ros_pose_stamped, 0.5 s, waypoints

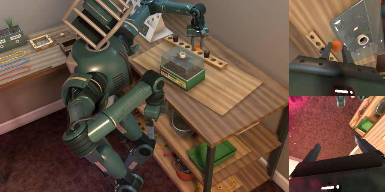R 344 -234 300, 0 0 -100, 0 100 0, 110. L 367 452 198, 1 1 -100, -97 -26 -1, 34. Base. Camera 617 -1012 1191, -27 69 -67, 95 31 -7
right_pose: {position: {x: 0.3443, y: -0.2345, z: 0.3005}, orientation: {x: 0.000, y: -1.000, z: 0.000, w: 0.000}}
right_gripper: {position: 0.1100}
left_pose: {position: {x: 0.3667, y: 0.4521, z: 0.1982}, orientation: {x: -0.794, y: 0.608, z: -0.002, w: 0.007}}
left_gripper: {position: 0.0337}
base: {forward: 0.0000, left: 0.0000, turn_left: 0.000}

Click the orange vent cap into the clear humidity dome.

left_pose: {position: {x: 0.2995, y: 0.4012, z: 0.2301}, orientation: {x: -0.794, y: 0.608, z: 0.003, w: -0.001}}
left_gripper: {position: 0.0250}
base: {forward: -0.0001, left: 0.0000, turn_left: 0.000}
